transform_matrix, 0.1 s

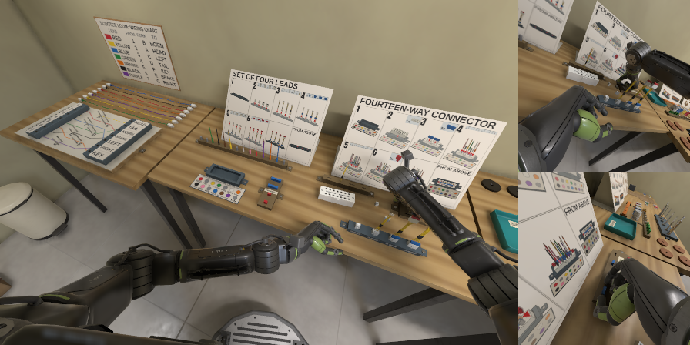R 541 -465 811, 33 -12 -94, -28 -96 2, 13, tips 17 27 107, 17 67 108, 7 44 74, -10 40 66, -21 39 59. L 350 -192 856, -16 -91 -37, -99 17 0, 7, tips 15 -31 124, 15 -63 125, 7 -43 74, -10 -41 65, -21 -39 60. Base. Head 6 49. Camera 100 6 1426, 66 7 -75, 10 -99 0
right matrix: 0.901 -0.285 0.328 0.541 -0.261 -0.958 -0.116 -0.465 0.347 0.019 -0.938 0.811; gripper: 0.013; thumb: 0.017 0.027 0.107; index: 0.017 0.067 0.108; middle: 0.007 0.044 0.074; ring: -0.010 0.040 0.066; little: -0.021 0.039 0.059
left matrix: -0.062 -0.985 -0.159 0.350 -0.368 0.171 -0.914 -0.192 0.928 0.002 -0.374 0.856; gripper: 0.007; thumb: 0.015 -0.031 0.124; index: 0.015 -0.063 0.125; middle: 0.007 -0.043 0.074; ring: -0.010 -0.041 0.065; little: -0.021 -0.039 0.060
base: 0.000 0.000 0.000
head: 0.104 0.850

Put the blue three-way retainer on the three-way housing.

right matrix: 0.901 -0.285 0.327 0.541 -0.261 -0.958 -0.116 -0.465 0.346 0.019 -0.938 0.810; gripper: 0.007; thumb: 0.017 0.032 0.107; index: 0.017 0.062 0.108; middle: 0.007 0.044 0.073
left matrix: -0.062 -0.985 -0.159 0.350 -0.369 0.171 -0.914 -0.192 0.928 0.002 -0.374 0.856; middle: 0.006 -0.043 0.074
